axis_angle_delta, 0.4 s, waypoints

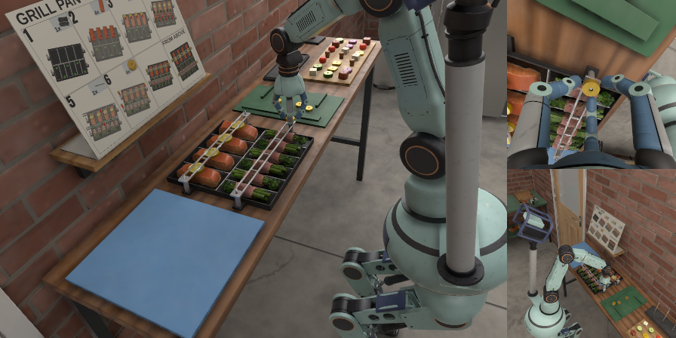R 372 -178 69, 0 0 -100, -97 24 0, 36, tips 0 -26 147, 22 13 146, -22 13 146. Base. Camera 48 810 692, 34 -71 -62, -93 -36 -10

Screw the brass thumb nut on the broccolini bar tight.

position: 0.1 0.0 0.2; rotation: 0.00 0.00 1.00 37.9; gripper: 3.6; thumb: 0.0 0.0 0.0; index: 0.0 0.0 0.0; middle: 0.0 0.0 0.0
base: 0.0 0.0 0.0
